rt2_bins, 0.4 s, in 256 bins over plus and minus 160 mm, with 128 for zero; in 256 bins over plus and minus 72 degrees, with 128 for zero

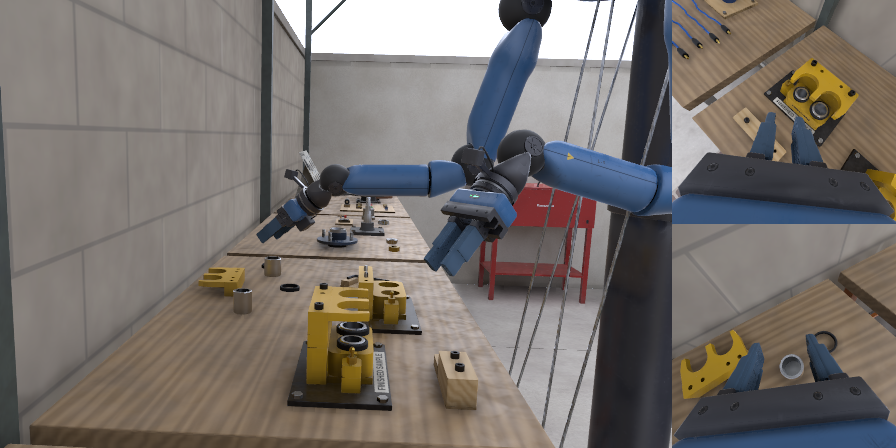R 608 -440 104, 60 -48 -64, -64 -77 -1, 60. L 473 220 173, 68 21 -71, 29 -96 -1, 25. Base. Camera 862 969 348, -28 -95 -15, -96 28 3

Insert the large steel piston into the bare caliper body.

0 126 128 122 127 129 129 92 128 128 128 128 128 128 187 128 128 128
